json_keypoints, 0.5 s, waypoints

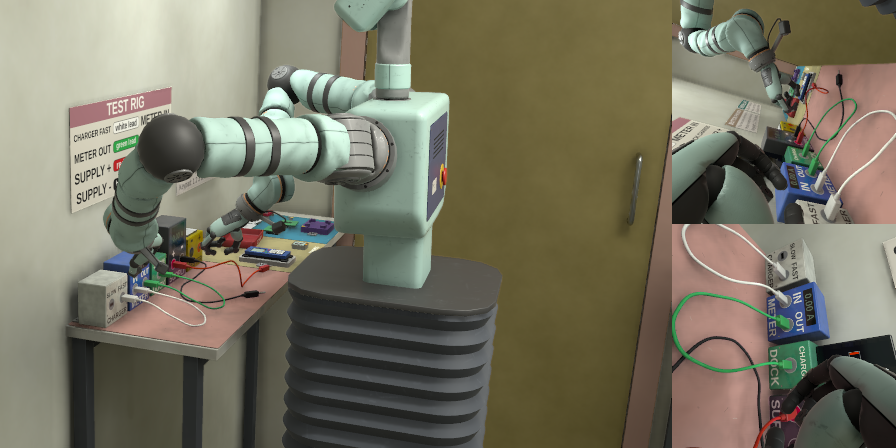R 389 -144 82, 24 -34 -91, 81 59 0, 8, tips 15 25 90, 15 54 91, 6 37 63. L 430 155 132, 42 -30 -86, 8 95 -30, 8, tips 15 -25 91, 15 -54 92, 6 -36 62. Base. Camera -278 1605 651, 22 -94 -25, -97 -24 6
{"right": {"points": [359.6, -102.7, 191.2, 377.7, -151.9, 82.4, 400.1, -135.7, 82.3], "thumb": [14.8, 24.9, 90.4], "index": [14.7, 53.9, 91.3], "middle": [5.5, 36.6, 62.6]}, "left": {"points": [380.1, 191.1, 235.3, 431.5, 168.2, 128.4, 429.3, 141.8, 136.6], "thumb": [15.0, -24.7, 90.8], "index": [14.6, -54.0, 91.9], "middle": [5.6, -36.3, 62.4]}, "base": [0.0, 0.0, 0.000]}

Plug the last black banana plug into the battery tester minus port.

{"right": {"points": [347.3, -87.3, 185.8, 335.4, -138.8, 77.1, 363.3, -137.5, 77.1], "thumb": [14.3, 24.8, 89.9], "index": [14.7, 53.8, 91.2], "middle": [5.5, 36.6, 62.7]}, "left": {"points": [380.1, 191.2, 235.1, 431.5, 168.3, 128.2, 429.3, 141.8, 136.4], "thumb": [15.5, -24.4, 90.8], "index": [14.4, -53.7, 91.8], "middle": [5.6, -36.6, 62.0]}}
